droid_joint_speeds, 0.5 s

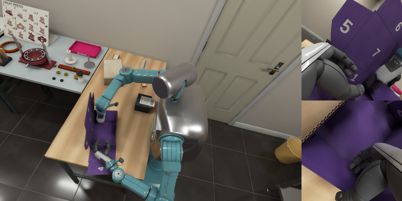R joints 88 13 -85 90 63 -94 -23, 512 -71 65, 26 -67 -70, 3 73 -68, 55, tips 15 11 124, 21 81 125, 4 81 125. L joints -3 31 -11 114 117 -24 -8, 449 124 84, 15 -99 -6, -98 -14 -14, 30, tips 15 -24 124, 21 -69 125, 4 -69 125. Torso joints 226. Base. Camera 283 551 1070, -8 -63 -77, -98 -8 16

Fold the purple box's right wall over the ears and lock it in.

[0.02, -0.20, -0.14, -0.20, -0.09, -0.15, 0.05, 0.44, 0.000, 0.000, 0.000, 0.000, 0.000, 0.000, 0.000, -0.002, 0.000, 0.00, 0.00, 0.00, 0.00, 0.00, 0.00, 0.00, 0.66, 0.001, -0.003, 0.000, 0.000, 0.000, 0.000, 0.001, 0.000, 0.002, 0.000, 0.000, 0.000, 0.000]
